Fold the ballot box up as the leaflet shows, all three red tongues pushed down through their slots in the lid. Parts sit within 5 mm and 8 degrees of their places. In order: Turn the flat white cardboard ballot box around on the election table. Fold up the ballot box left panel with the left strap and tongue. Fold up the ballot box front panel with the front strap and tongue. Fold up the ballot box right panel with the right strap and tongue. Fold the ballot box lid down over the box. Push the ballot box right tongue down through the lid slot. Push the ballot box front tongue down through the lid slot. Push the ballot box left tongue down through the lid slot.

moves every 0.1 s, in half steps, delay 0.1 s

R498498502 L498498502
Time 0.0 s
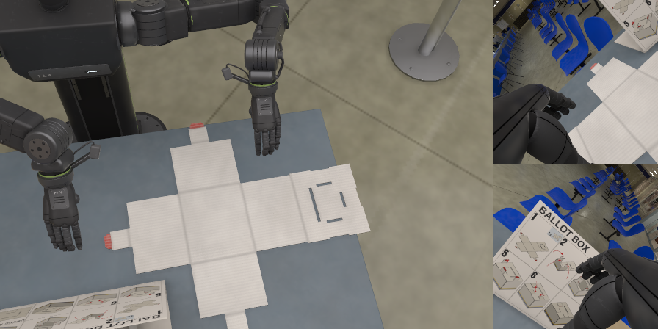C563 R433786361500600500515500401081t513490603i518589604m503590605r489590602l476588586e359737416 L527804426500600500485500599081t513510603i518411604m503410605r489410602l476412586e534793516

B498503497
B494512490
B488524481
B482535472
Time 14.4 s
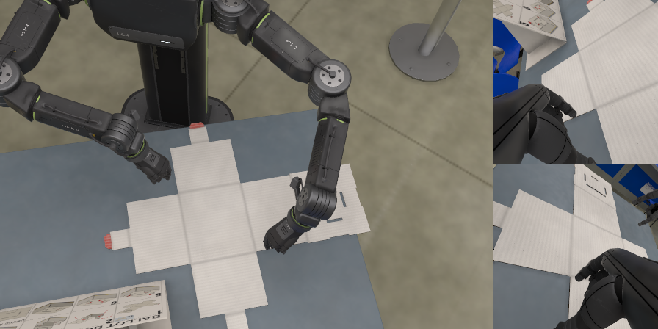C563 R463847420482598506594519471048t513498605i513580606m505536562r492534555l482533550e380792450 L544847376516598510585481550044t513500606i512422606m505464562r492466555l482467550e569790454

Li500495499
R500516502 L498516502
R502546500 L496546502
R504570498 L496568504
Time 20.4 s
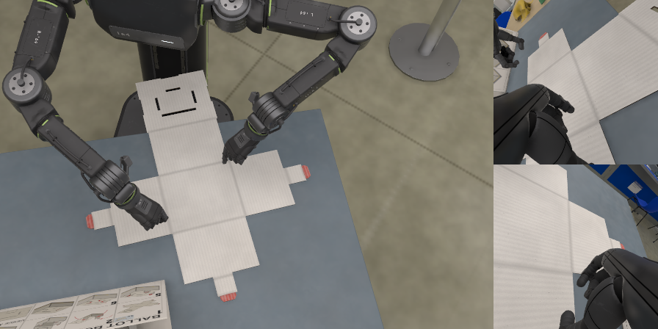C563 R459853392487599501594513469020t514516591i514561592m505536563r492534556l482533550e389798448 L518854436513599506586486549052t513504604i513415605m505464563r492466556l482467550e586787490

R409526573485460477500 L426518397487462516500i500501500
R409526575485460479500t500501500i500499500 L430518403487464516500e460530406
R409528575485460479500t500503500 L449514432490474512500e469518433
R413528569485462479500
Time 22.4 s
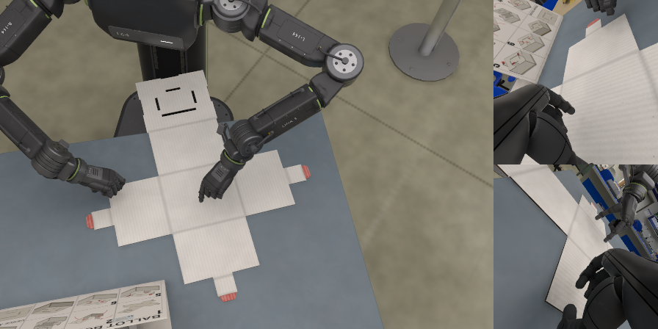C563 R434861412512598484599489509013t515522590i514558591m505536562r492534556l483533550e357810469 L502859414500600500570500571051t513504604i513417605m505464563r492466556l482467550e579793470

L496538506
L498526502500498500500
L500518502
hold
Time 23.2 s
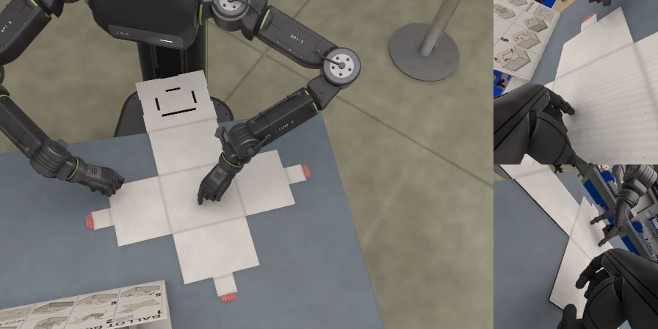C563 R433861413512598484599489510013t515522590i514558591m505536562r492534556l483533550e356811469 L501864414500600500570501572052t512505605i512418606m505464563r492466556l482467550e578795468

hold
Lt502498501
hold
Li502498499
Lt501496501i501503501m500500499r500500499
R500500498 Lt501489502i501511502m500500498r500500498l500500498
Lt501483502i501516502m500500497r500500497
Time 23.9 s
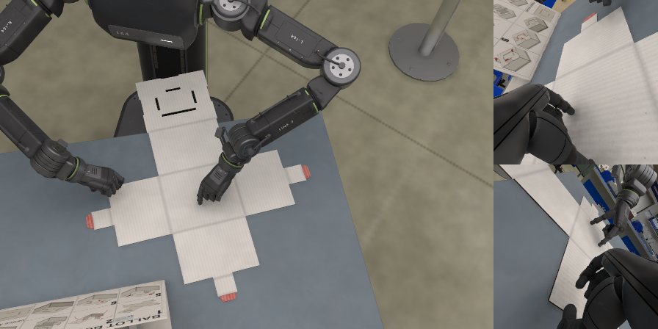C563 R433861413512598484599489510013t515522590i514558591m505536562r492534556l483533550e356811469 L501864414499600499570501572051t512505605i512418606m505464562r492466555l482467550e578796468

Lt502481502i502518502l501500498
R500498498 Lt502478502i502521501m501500497r500500498l501499498
Lr500500498
Lt502480502i502519501m500500497r500500498l500500498
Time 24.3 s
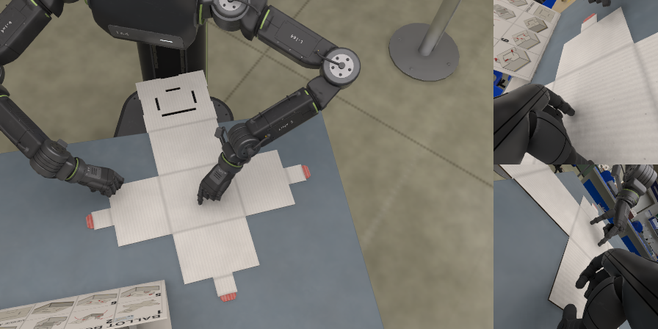C563 R433861413512598484599489510013t515522590i514558591m505536562r492534556l483533550e357811469 L501864414499600499570501571050t511504605i511419606m506464558r492466552l483466547e578796468

Lt502482502i502517502r500500498l500500498
R504512500 Lt502485502i502514502m500500497r500500498
R506532500 Lt502487502i502512502r500500498l500500498
R510544502 L504520502t502486502i502513502m500500498r500499498
R512538502 Lt502483502i502516501m500499498l500499498
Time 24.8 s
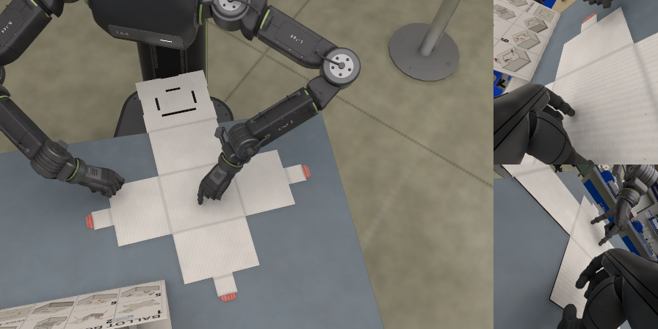C563 R434863413512598484599489510013t515521590i514558591m505536562r492534556l483533550e357812469 L501864414500600499570501571050t511504605i511420606m505463555r492467550l482466545e577796468

R518524505 Lt502482502i502518501r500499499l500499499
R524510505e508500492 Lt502480502i502519501
R522500507 Lt502481502i502518502r500499499l500499500
R518494505t500500501 Lt502483502i502516502
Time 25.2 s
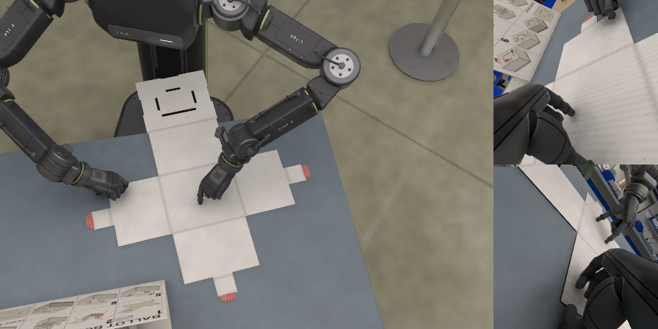C563 R436867413512598484599490510014t514520590i515557591m505536562r492534556l483533550e359813468 L501864414500600499570501571050t511504605i511420606m505463553r492465548l482465543e577796468

R516486505 Lt502485502i502514502
R514474503t501503499 Lt502484502i502515501r499499499
R514460503 Lt502481502i502517501
R518446503t501506496 Lt503479502i503519501
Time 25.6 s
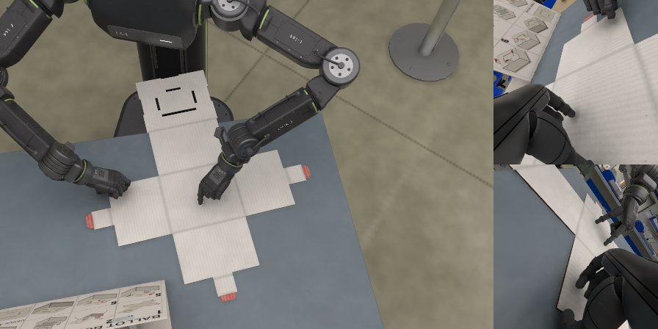C563 R437865414512598484599490510017t514517593i515557591m505536562r492534556l483533550e358812467 L500864414500600499570501571049t511503605i511421606m505463553r491464547l482465543e578796468

R524436507 Lt503480502i503518501
R534428507t501508496 Lt503481502i503517501
R544424510t500509495e507462480 Lt503483502
R553422514t500510495 Lt502484501i502515501
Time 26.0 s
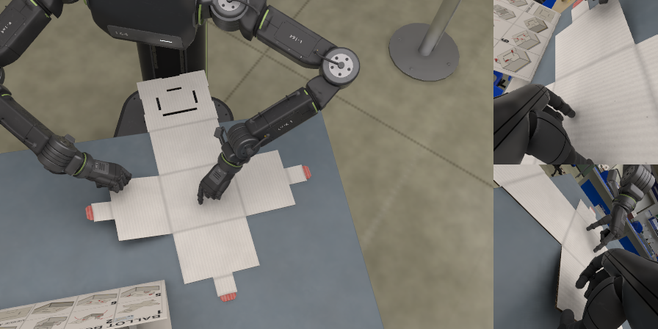C563 R440854414512598483599490510018t515517592i515557591m505536562r492534556l483533550e358807466 L501864414500600499570501572047t510502605i511422606m505463553r491464547l482465543e578795468

R565428517 Lt503485501i503513501
R575434519t500510496 Lt503487501i503512501
R556446512t501509497 Lt503488501i503510501
R508462500 Lt503491501i503508501
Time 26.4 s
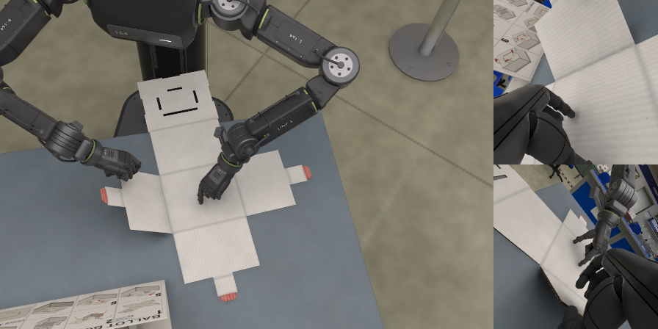C563 R449841417512598484599490510012t514522587i515557591m505536562r492534556l483533550e362801461 L501864414500600499570501572047t510502605i510422606m505463553r491464547l482465543e577795468

R455476478500502498500 Lt502494501i502505501
R412482457496504494500t500499502 Lt502496501i502503501r500500501
R398494436494506492500t500495504e465506531 Lt501498500i501502500m500500501l501501501
R401508420492506492500t500494504e477512523 Lt501499500i501500500m500500503r500501502l501501502
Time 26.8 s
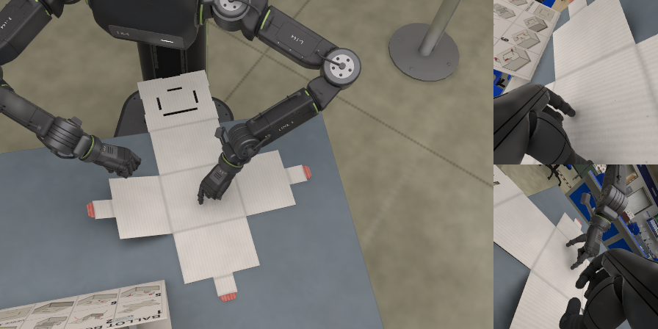C563 R442837413514598483599488509008t515527587i515558591m505536562r492534556l483533550e357800465 L501864414500600500570500572047t511501605i511421606m505463553r491464547l482465543e578795468

R420526405490508494500e502516502 Lt502500500m500501504r500501503l501501503
R442542396490508496500e525524487 Lt502500500i502499500m500501504r500501503l500501503
R466544409490508498500e535522477 Lt502501500r500501503
R484532443 Li502498500m500500502l500501502
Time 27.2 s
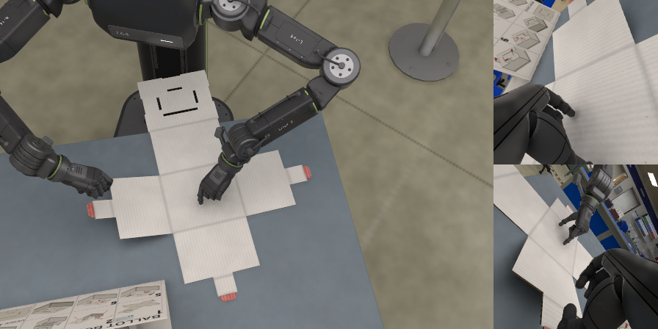C563 R429841397517596478599484505013t515522590i515558591m505536562r492534556l483533550e359804464 L501864414500600500570500572047t511502605i511421606m505464558r491465551l482466546e578795468

R495516474496502500500 Lt502501500m500500502r500500502
Lm500500502
Ll501500501
R502500500 Lt502502500m500500501r500500501
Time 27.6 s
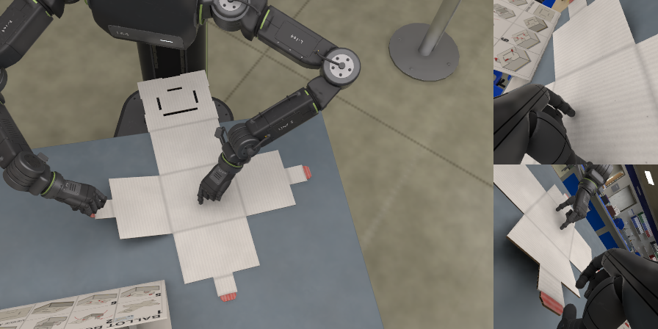C563 R427844392517595475599484504013t515522590i515558591m505536562r492534556l483533550e361805463 L501864414500600500570500572047t511502605i511421606m505464560r491466553l482467549e577795468

hold
Lm500500501
R496516500500502496500
R484548497500502490500 Lr500500501
R482564499500502488500
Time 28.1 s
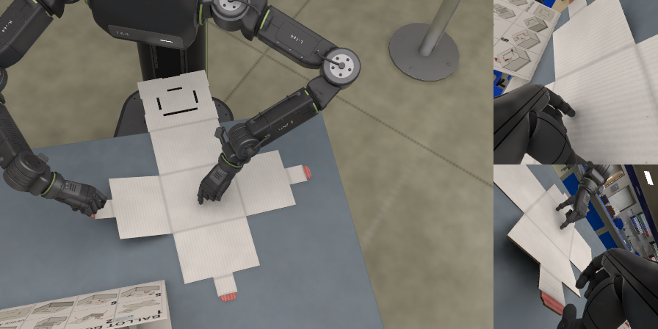C563 R427845392518595475598483504013t515522590i515558591m505536562r492534556l483533550e361805463 L501864414500600500570500572047t511502605i511421606m505464561r491466554l482467549e577795468

R488556500 Li502497500
R502540502
R516530505 Ll500500501
R516538505500500504500
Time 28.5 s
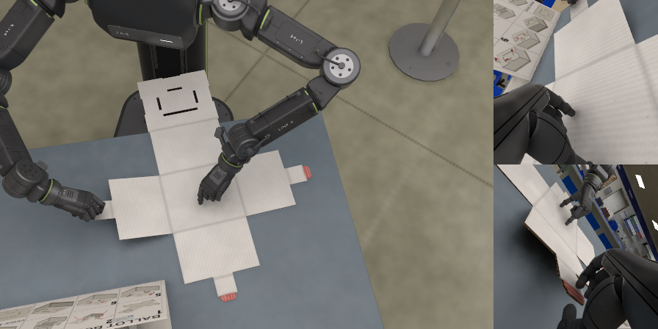C563 R425854392522594475597478503013t515522590i515558591m505536562r492534556l483533550e361811465 L501864414500600500570500572048t511502605i511420606m505464561r492466555l482467549e577795468

R510558502500500510500
R500568500499500520500e514504491 Lt502501500i501499500
R498562498499500530500t499500500e517492483 Lr500500499l500500499
R502540500499500538500 Lt502500500m500500499
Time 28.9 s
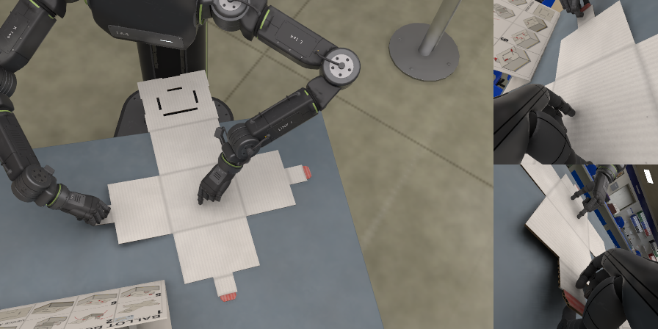C563 R426865392514596475599487504014t515521591i515558591m505536562r492534556l483533550e364813464 L501864414500600500570500572047t511502605i511420606m505464561r492466555l482467549e577795468

R508520500498500540500i499500501 Lt502499500i501501500
R514506503499500538500t499501499 Lt502498500m500500498r500500498l500500499
R518500505499500534500 Lt502499500
R520498505499500526500t499502498 Li501500500
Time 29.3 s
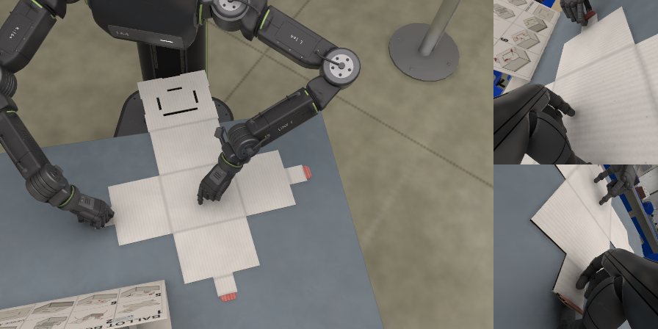C563 R427867392495596474600506504013t515520591i515555590m505536562r492534556l483533550e366810461 L501864414500600500570500571048t510502604i511420606m505464560r492466553l482467548e577795468

R522498507i499504503 Lt502500501
R522500507500500498500 Li502499500r500500501
R520504507501500478500i498505503 Lm500500501
R516506505501500466500i499505503 Lt503501500
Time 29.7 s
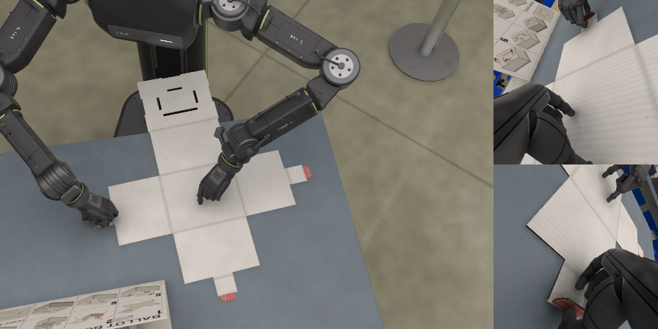C563 R429866393491596474599510503014t513520591i514556592m505536562r492534556l483533550e367808459 L501864414500600500570500572048t510502605i511420606m505464559r492466553l482467548e577795468

R514510503501500462500t500503498i499504502 Li502498500r500500501l501500501
R508510500501500468500t501503498 Lm500500501
R502510500501500476500i499503501
R502508500501500486500t501501500 Lt502502500
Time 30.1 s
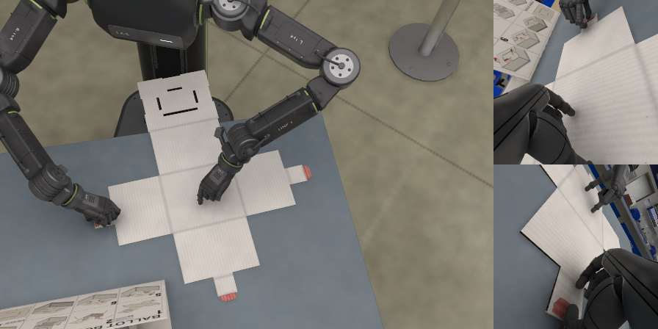C563 R431867394508596474600493503012t513522589i514558592m505536562r492534556l483533550e366813462 L501864414500600500570500572047t510502605i511419606m505464560r492466554l482467549e577795468

hold
Rt502499502
Lt502500500i501500500
Rt502498503i500500499 Lt502498500i501502500m500500499r500500499l500500499
Ri500499499 Lm500500498r500500498
Rt502498503i500498499 Ll500499498
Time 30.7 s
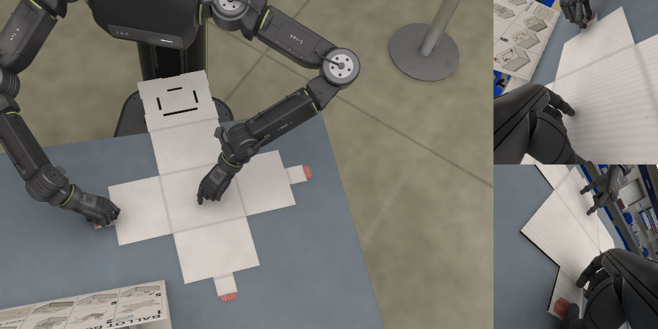C563 R431867394512596474599489503013t513523589i514559592m505536562r492534556l483533550e366814463 L501864414500600500570500572048t510502605i511419605m505464559r492466552l482467547e577796468

Rt502498503i500498499 Lt503499501i502501501
R504504502t502494504i500502499 Lt503500500i502500500
R512480508500498500500t502486504i499508499 Lm500500501r500500501l500500501
R519458521t500485503i499509500e482472499 Lt502501500
R518448551500496496500t500485501 Lt502501500i501499500
R515454583498496490500t499494499 Lm500500501r500500501l500501501
